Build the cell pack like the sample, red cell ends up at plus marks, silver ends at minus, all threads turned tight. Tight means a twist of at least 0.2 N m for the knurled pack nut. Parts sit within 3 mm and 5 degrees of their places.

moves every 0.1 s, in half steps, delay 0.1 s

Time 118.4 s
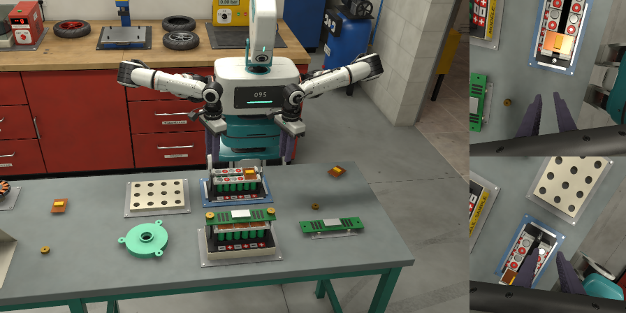C536 R487736579500600500450500587038e414663599 L555736581500600500451500587026e624653608

R461506491498504503497 L527510509497522505510
R421514480496508507500 L555522521496542511500
R403516474496508507500 L574528528496548514500
R395516472497508510500e447552552 L581530532496550514500e604564572
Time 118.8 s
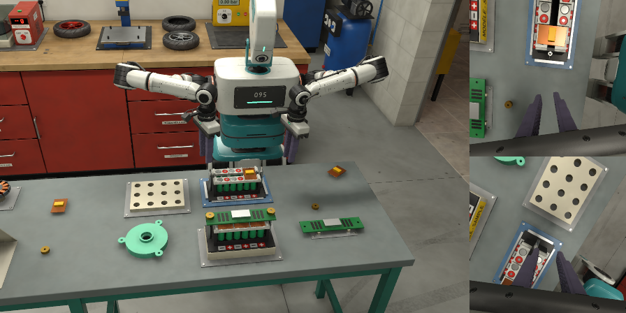C536 R478738577498600499453501588036e408668603 L561739584495600498465500594026e633657612

R391518472497508510500e455552555 L584530535498550515500e595568586
R391518472496508511500 L584530535501550514500e583574590
R391518472496510511500 L586532536502550513500e566574591
R391518472496510511500 L586532536502550513500
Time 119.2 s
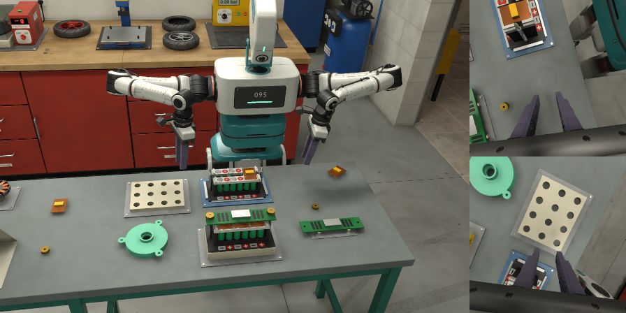C536 R455741571493600496458500591035e398681615 L580745591483598500503500600036e655673630

R389516471496508511500 L585530537504550512500
R388516472497508510500 L585530537504550512500
R390518473497508510500 L586530536507550511500
R391518472497508512500 L585528537508552510500
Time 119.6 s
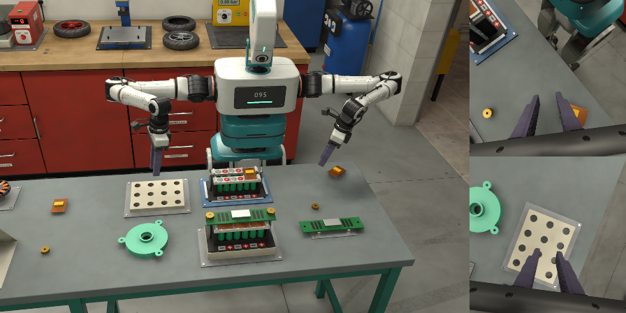C536 R431745565487599494464500593035e393694625 L599752599474596511540501592036e664688650

R389516471497510512500 L574524533508552510500
R389516471497510510500 L559518526509546508500
R389518471497508510500 L534510513507528504500
R388518472496508511500
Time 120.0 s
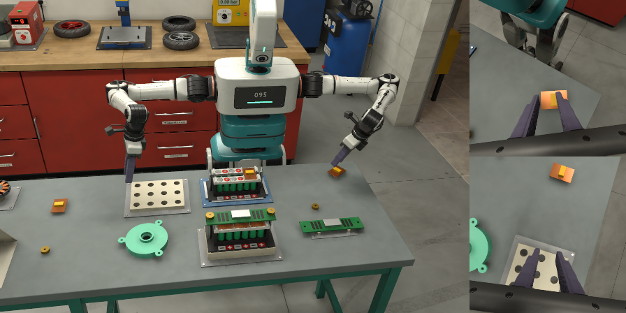C536 R407749559480598494471500596035e392699630 L615758607473592527571501571036e665694657

R388516472497508512500
R389516471497508512500 L500500500
R389516471496508511500
R391516472497508510500 L500500500500500500500
